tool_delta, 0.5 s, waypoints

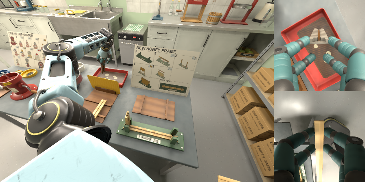R 417 372 -32, 0 100 0, -25 0 -97, 12, tips 19 -14 131, 19 14 131, -19 14 131, -19 -14 131. L -245 426 697, -32 91 28, 66 0 75, 30, tips 19 22 131, 19 -24 131, -19 -15 129, -19 15 129. Base. Head 45 47. Camera 576, 0 73 68, 100 0 0

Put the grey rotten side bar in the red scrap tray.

R500499500501500501488t500504499i500495498m500494498r500506498 L461502526501488500485t500495499i500508498m500499500r500501500
